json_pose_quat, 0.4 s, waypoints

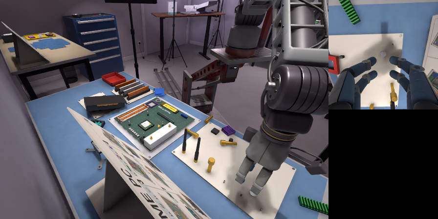R 874 -366 57, 0 1 -100, 50 -87 -1, 28, tips 18 -22 147, 18 22 147, -18 23 146, -18 -22 146. Base. Camera 1050 -637 439, -79 18 -59, 23 97 -1
{"arm": {"position": [0.874, -0.366, 0.057], "rotation": [0.004, -0.966, -0.259, -0.002], "gripper": 0.028, "thumb": [0.018, -0.022, 0.147], "index": [0.018, 0.022, 0.147], "middle": [-0.018, 0.023, 0.146], "ring": [-0.018, -0.022, 0.146]}, "base": [0.000, 0.000, 0.000]}

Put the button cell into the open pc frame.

{"arm": {"position": [0.875, -0.365, 0.013], "rotation": [-0.002, -0.966, -0.260, -0.005], "gripper": 0.029, "ring": [-0.018, -0.023, 0.146]}}
